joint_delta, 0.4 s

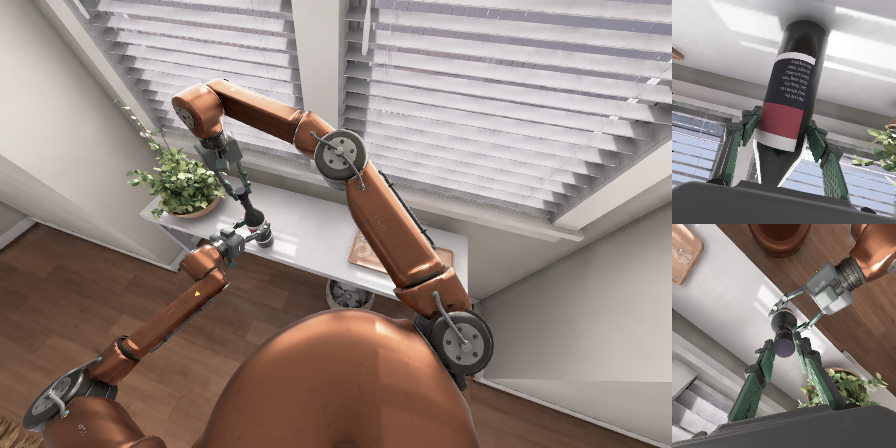R joints 114 24 -94 38 -62 95 -158, 679 22 328, 0 0 -100, -24 97 0, 33. L joints 50 52 -61 112 30 -27 38, 680 22 142, 58 -69 -42, 76 64 0, 73. Torso joints 374. Camera 102 -32 863, 50 -25 -83, -45 -89 0

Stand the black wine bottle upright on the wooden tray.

R488504499521495483525467 L501501500502501499500490
